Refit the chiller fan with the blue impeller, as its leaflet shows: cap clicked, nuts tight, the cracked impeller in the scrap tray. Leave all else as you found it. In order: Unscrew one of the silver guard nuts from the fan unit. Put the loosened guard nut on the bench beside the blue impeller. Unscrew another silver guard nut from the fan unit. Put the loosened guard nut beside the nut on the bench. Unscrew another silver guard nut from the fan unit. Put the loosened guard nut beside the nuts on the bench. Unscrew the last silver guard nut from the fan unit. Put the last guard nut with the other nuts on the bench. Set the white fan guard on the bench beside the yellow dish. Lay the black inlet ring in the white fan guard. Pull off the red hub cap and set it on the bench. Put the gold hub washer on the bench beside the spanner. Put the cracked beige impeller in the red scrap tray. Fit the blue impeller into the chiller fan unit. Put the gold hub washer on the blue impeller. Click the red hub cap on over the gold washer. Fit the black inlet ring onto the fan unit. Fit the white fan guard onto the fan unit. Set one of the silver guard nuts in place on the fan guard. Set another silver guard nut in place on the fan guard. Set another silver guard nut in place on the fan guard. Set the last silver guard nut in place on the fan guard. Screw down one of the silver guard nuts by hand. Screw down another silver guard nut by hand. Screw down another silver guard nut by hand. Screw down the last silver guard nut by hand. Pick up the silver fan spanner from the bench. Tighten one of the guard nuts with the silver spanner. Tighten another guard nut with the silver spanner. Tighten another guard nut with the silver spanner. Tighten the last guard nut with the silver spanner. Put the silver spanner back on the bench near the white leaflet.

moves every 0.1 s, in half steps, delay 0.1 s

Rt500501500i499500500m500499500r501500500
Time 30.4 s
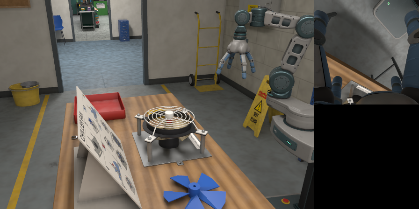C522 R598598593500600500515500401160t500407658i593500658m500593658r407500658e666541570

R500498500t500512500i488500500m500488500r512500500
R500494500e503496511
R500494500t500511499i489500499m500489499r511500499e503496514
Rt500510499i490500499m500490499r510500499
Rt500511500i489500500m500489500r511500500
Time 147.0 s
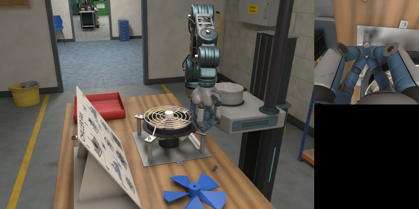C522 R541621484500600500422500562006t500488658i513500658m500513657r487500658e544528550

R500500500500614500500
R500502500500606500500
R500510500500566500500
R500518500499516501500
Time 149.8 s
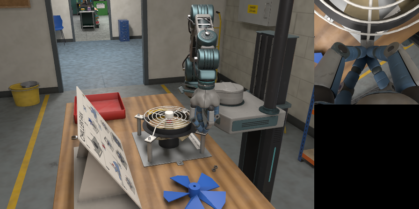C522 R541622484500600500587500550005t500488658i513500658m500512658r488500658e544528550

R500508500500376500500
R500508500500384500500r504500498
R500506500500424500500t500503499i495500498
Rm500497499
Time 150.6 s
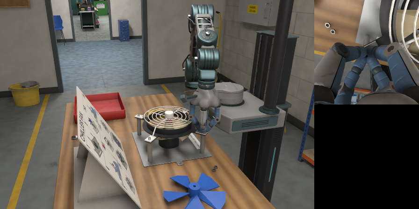C522 R541622484500600500538500592005t500488658i512500657m500512658r488500658e544528550

R500488500500612500500t500501499r503500499
R500494500500614500500t500500499i499500500m500499500r501500500e499506501
R500498500500614500500t500499500i501500500m500500499r500500499
R500500503500612500500m500500499r500500499
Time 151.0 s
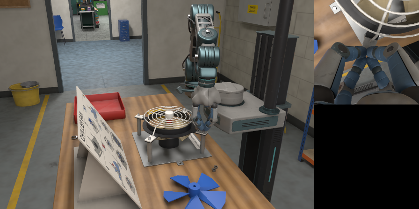C522 R541621484500600500590500544005t500488657i512500658m500512658r488500658e544528551

R500500500500612500500r500500499
R500502500500612500500i499500500m500499500r501500500
R500500500500612500500t500501500r501500500
R500500500500614500500
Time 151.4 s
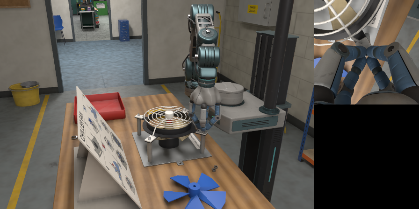C522 R541620484500600500589500454006t500487658i513500658m500513658r487500658e544528551

R500500500501614499500
R500500500501612499500
R500500500500612500500
R500500500500612500500
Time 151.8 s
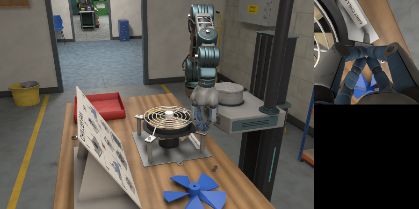C522 R541620484500600500526500403006t500488658i513500658m500513658r487500658e544528550

R500500500500614500500
R500500500500614500500
R500500500500612500500e499506504
R500500500500612500500
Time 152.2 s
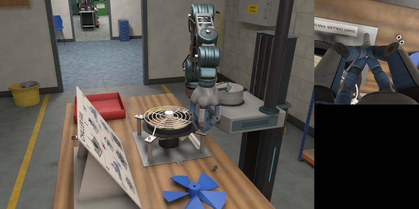C522 R541620484500600500445500416006t500488658i513500658m500513658r487500658e544528550

R499500501500614500500
R500500500499614501500
R500500500499612501500
R501500501499612499500
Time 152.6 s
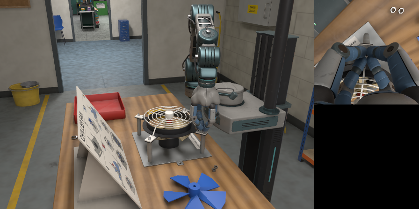C522 R541621484499600500403500474006t500488658i513500658m500513658r487500658e544528550

R500500500499612499500
R500500500500612500500
R500500500500614500500
R500500500500614500500
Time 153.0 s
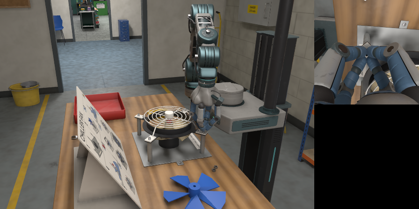C522 R541621484500600500422500563006t500488658i513500658m500513658r487500658e544528550

R500500500500612500500
R500502500500604500500
R500510500500566500500
R499518501500518500500
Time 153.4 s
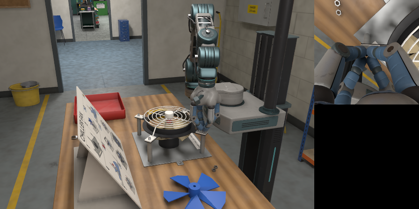C522 R541621484500600500477500597006t500488658i513500658m500513658r487500658e544527550

R500514500500454500500
R500508500500404500500
R500508500500382500500
R500506500500376500500i499500499
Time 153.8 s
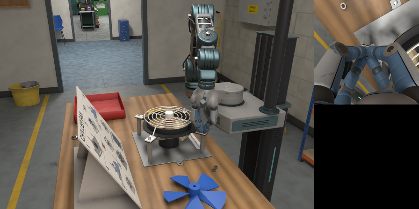C522 R541622484500600500432500574007t500487658i513500658m500513658r487500658e544528549

R500506500500376500500
R500506500500376500500t500501499r502500500
R500506500500376500500m500498499
R500506500500374500500i498500499e497510500
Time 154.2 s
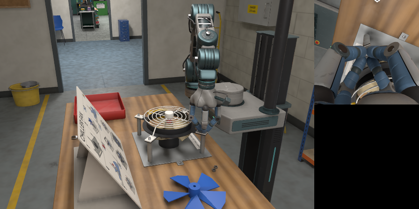C522 R541622484500600500400500493007t500487658i513500658m500513658r487500658e544528550

R500506500500376500500t500502499r502500499
R500506500500376500500m500497499
R500508500503376500500
R500506500501376501500
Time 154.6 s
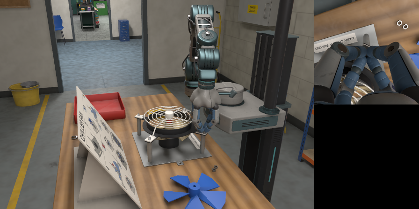C522 R541622484500600500435500424007t500487657i513500657m500513658r487500658e544528550

R500506500500376500500t500503499r503500498
R500506500500376500500
R500506500503376500500
R500506500501376501500i497500499r503500499
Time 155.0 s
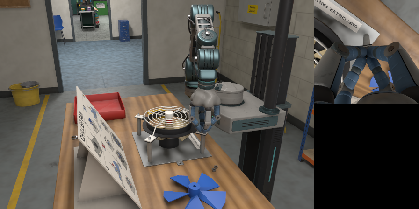C522 R541622484500600500529500404006t500487657i513500657m500513658r487500657e544528550

R500506500500376500500m500496499
R500506500500376500500
R500506500501376501500
R500506500501376501500r504500499
